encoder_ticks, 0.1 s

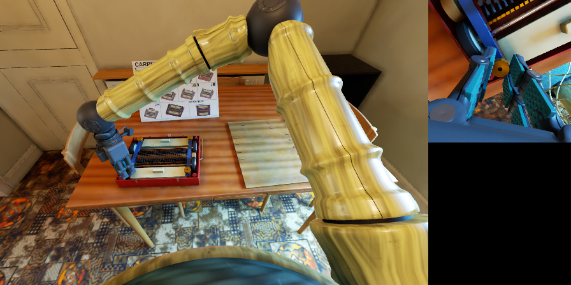R joints 116 1 67 104 -67 -63 -38, 563 244 855, 0 1 -100, -77 -64 -1, 22. Torso joints 522. Base. Head -8 44. Camera 131 -12 1373, 71 -11 -70, -15 -99 0
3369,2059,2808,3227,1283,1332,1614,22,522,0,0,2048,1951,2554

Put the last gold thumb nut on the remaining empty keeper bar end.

3369,2059,2807,3227,1283,1332,1613,37,522,0,0,2048,1951,2554
